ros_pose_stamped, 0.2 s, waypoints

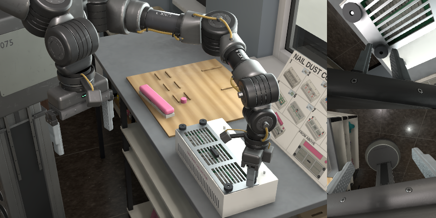R 518 -99 434, 0 0 -100, 0 -100 0, 110. L 624 356 114, 0 0 -100, -39 92 0, 34. Base. Camera 1195 -492 988, -62 56 -54, 68 74 -1
right_pose: {position: {x: 0.5184, y: -0.0992, z: 0.4342}, orientation: {x: 1.000, y: 0.000, z: 0.000, w: 0.000}}
right_gripper: {position: 0.1100}
left_pose: {position: {x: 0.6242, y: 0.3562, z: 0.1136}, orientation: {x: -0.200, y: 0.980, z: -0.002, w: 0.002}}
left_gripper: {position: 0.0345}
base: {forward: 0.0000, left: 0.0000, turn_left: 0.000}

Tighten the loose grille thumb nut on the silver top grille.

right_pose: {position: {x: 0.5184, y: -0.0992, z: 0.4343}, orientation: {x: 1.000, y: 0.000, z: 0.000, w: 0.000}}
left_pose: {position: {x: 0.6245, y: 0.3564, z: 0.1136}, orientation: {x: -0.166, y: 0.986, z: -0.002, w: 0.001}}
left_gripper: {position: 0.0135}
